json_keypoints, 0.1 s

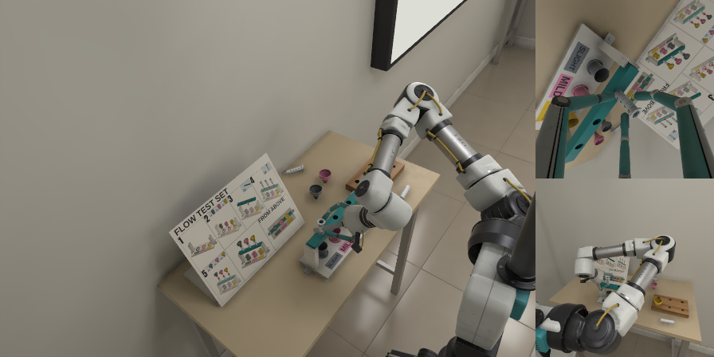R 493 -44 155, 69 -6 -72, 72 1 69, 38, tips 0 -26 199, 22 13 200, -22 13 200. Base. Camera 107 629 1133, 47 -54 -69, -82 -57 -11
{"arm": {"points": [409.9, -36.3, 240.9, 472.5, -44.1, 134.9, 513.9, -43.3, 174.9], "thumb": [0.0, -25.8, 199.3], "index": [21.6, 12.5, 199.5], "middle": [-21.5, 12.5, 199.6]}, "base": [0.0, 0.0, 0.000]}

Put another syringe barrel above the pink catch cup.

{"arm": {"points": [408.8, -36.1, 244.0, 469.8, -44.0, 136.4, 514.6, -43.1, 179.7], "thumb": [0.0, -27.6, 199.7], "index": [23.8, 13.5, 199.9], "middle": [-23.6, 13.5, 200.0]}, "base": [0.0, 0.1, 0.000]}
